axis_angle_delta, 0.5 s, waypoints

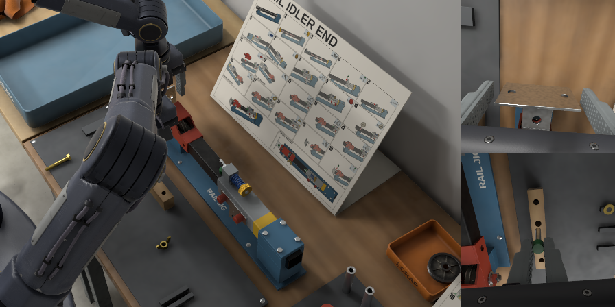R 422 15 118, 0 -1 -100, -100 0 0, 13. L 525 161 80, 0 0 -100, 100 1 0, 101. Base. Camera 54 -800 1206, 36 52 -78, 82 -57 0

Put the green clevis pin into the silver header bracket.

right position: 0.4 0.6 0.9; rotation: 0.95 0.30 -0.01 0.4; gripper: 0.0
left position: -2.2 3.9 5.8; rotation: 0.00 -0.01 1.00 4.0
base: 0.0 0.0 0.0
